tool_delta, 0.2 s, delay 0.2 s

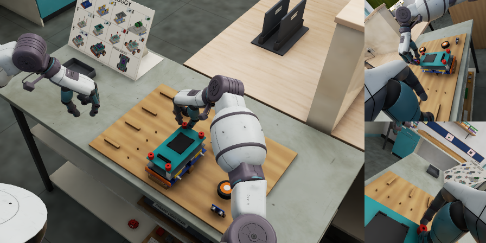R 3 1014 965, -9 99 6, -76 -11 65, 5, tips 19 38 154, 26 71 156, 9 56 87. L -313 913 914, -2 100 1, -99 -2 -11, 14, tips 21 -34 153, 23 -82 155, 9 -55 93. Base. Camera 1905, 0 72 69, 100 0 0

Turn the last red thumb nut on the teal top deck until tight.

R500500500500500500507t503495499i498505499m500500500 L500500500500500500501t500500500i500500500m500500500 B500500500
